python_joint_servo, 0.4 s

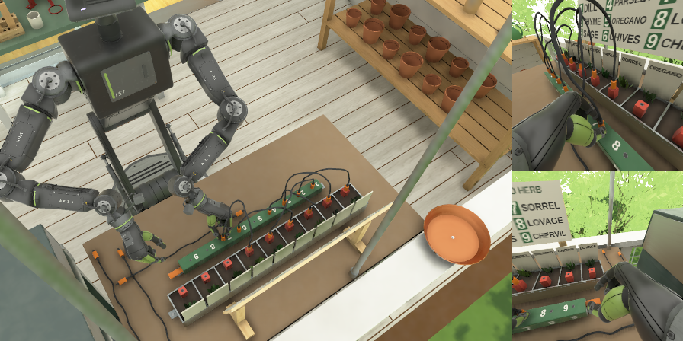R joints 63 53 -77 106 31 -51 110, 579 -177 939, 29 54 -79, 88 -47 0, 12, tips 15 28 125, 15 66 126, 6 44 74, -10 40 66, -21 39 59. L joints 68 5 -91 73 23 -92 149, 604 18 869, 48 -19 -86, -41 -91 -2, 1, tips 16 -36 124, 17 -59 127, 6 -46 62, -10 -43 56, -22 -42 51. Torso joints 443. Base. Camera 1132 -247 2206, -43 31 -85, 56 83 3
right.servo_j([1.097, 0.922, -1.341, 1.852, 0.534, -0.888, 1.917])
right.gripper.move(0.012)
right.move_thumb(0.015, 0.028, 0.125)
right.move_index(0.015, 0.066, 0.126)
right.move_middle(0.006, 0.044, 0.074)
right.move_ring(-0.010, 0.040, 0.066)
right.move_little(-0.021, 0.039, 0.059)
left.servo_j([1.188, 0.095, -1.593, 1.270, 0.404, -1.606, 2.594])
left.gripper.move(0.001)
left.move_thumb(0.016, -0.036, 0.124)
left.move_index(0.017, -0.059, 0.127)
left.move_middle(0.006, -0.046, 0.062)
left.move_ring(-0.010, -0.043, 0.056)
left.move_little(-0.022, -0.042, 0.051)
torso.move(0.443)
base.move(0.000, 0.000, 0.000)

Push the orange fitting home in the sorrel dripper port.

right.servo_j([1.097, 0.920, -1.342, 1.849, 0.535, -0.888, 1.916])
right.move_index(0.015, 0.066, 0.125)
right.move_ring(-0.010, 0.041, 0.066)
left.servo_j([1.182, 0.090, -1.595, 1.261, 0.401, -1.600, 2.595])
left.gripper.move(0.000)
left.move_thumb(0.019, -0.063, 0.112)
left.move_index(0.021, -0.031, 0.114)
left.move_middle(0.006, -0.045, 0.063)
